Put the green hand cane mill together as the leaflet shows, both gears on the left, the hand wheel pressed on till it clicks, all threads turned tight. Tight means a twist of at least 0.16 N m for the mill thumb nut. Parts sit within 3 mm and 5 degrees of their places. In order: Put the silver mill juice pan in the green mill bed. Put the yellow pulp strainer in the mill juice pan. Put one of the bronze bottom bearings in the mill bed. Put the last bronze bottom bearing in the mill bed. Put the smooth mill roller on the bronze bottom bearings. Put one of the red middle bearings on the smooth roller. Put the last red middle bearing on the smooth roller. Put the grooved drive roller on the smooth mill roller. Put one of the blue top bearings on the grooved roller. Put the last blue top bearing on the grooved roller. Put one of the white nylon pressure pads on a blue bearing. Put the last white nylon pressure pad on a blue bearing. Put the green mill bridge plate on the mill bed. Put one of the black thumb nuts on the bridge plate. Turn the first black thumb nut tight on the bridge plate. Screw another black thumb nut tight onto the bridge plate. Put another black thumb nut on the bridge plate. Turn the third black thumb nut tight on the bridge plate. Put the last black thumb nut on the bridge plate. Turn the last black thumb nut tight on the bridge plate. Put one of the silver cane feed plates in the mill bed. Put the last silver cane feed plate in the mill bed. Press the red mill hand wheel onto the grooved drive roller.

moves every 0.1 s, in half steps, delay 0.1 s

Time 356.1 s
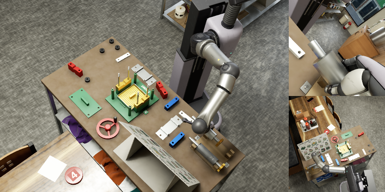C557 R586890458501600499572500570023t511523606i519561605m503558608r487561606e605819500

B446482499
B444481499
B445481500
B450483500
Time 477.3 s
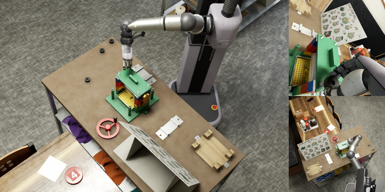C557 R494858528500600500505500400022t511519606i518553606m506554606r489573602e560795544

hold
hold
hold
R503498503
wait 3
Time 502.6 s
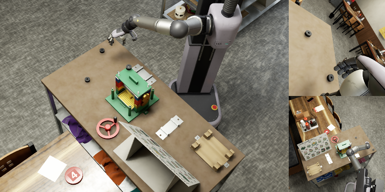C557 R474882584500600500400500503054t512506604i518572605m503573605r490573602e548805543

R465562612500528500500
R464564611499528502500
R465568606500528503500
R472572589502524501500
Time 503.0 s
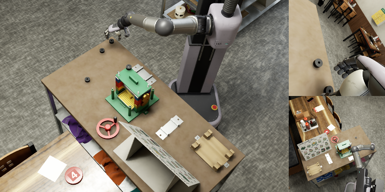C557 R467893604500600499402500520054t512506604i518572605m503573605r490573602e532813553

R481572565502520501500
R490550536
R497526516
R500506503
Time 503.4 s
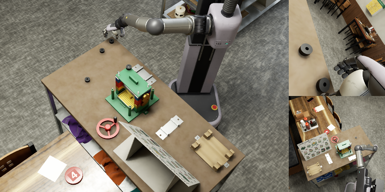C557 R464904613500600500404500528054t512506604i518572605m503573605r490573602e525820559

hold
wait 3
R503498497
hold
hold
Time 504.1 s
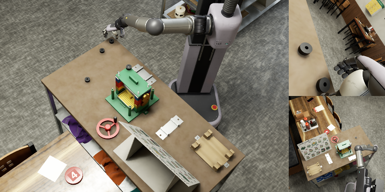C557 R464904612500600500404500528054t512506604i518572605m503573605r490573602e525820558

R501498498
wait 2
R504510498
R507524498500502500500
R507534498
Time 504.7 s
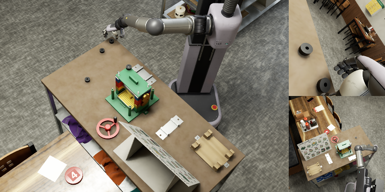C557 R464905612500600500404500528054t512506604i518572605m503573605r490573602e525820559

R506534500
R503522500
hold
hold
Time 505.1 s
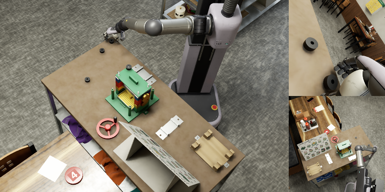C557 R465910612500600500404500529054t512506604i518572605m503573605r490573602e524823560

hold
Rt501508500i500494500m500494500
Rt501521500i500486500m500488501
Ri501488501m500488501
Rt500514500i500489500m500488500
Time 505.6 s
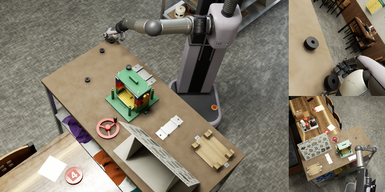C557 R465910612500600500404500529034t513518605i518563606m503565606r490573602e524823560

Ri500490499m500488499
Rt500508499i499487498m500487498
Rt500513498i499488498m500487498
Rt500520495i499488498m501486497
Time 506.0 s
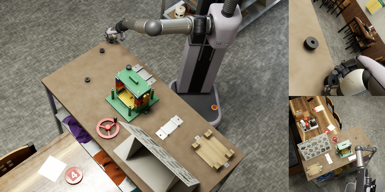C557 R465910612500600500404500529023t513521606i518555606m503557607r490573602e524823560

Rt500525493i499487497m501487496
Rt500527492
Rt500529491
hold
